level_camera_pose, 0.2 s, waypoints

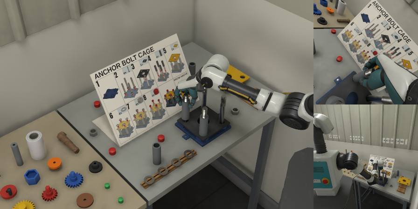R 89 1115 1276, 0 100 -1, -89 0 46, 24, tips 16 29 125, 21 68 125, 5 67 125, -10 41 66, -22 39 60. Base. Camera 1237, -1 66 75, 100 2 0
R522779569500600499411500546024t500500500i500500500m500500500r500500500l500500500 B500500500

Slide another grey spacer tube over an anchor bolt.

R522782569501600500411500546009t500516495i499493498m500491497r500500499l501500500
